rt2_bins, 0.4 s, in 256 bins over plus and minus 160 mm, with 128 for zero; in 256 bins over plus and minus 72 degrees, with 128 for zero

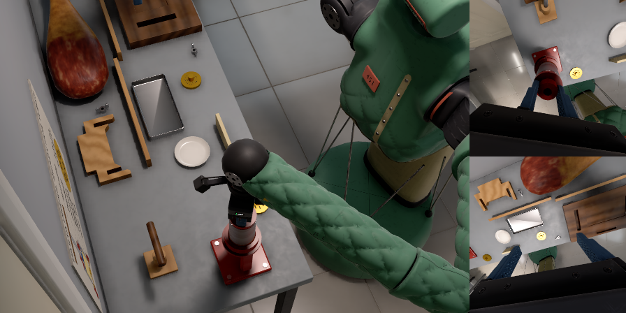R 595 -496 346, 0 0 -100, -34 -94 0, 110. L 701 131 255, 0 0 -100, -70 -71 0, 34. Camera 1048 578 1439, -30 -41 -86, -82 57 1

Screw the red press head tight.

0 128 128 128 128 128 128 0 128 128 128 128 128 128 145
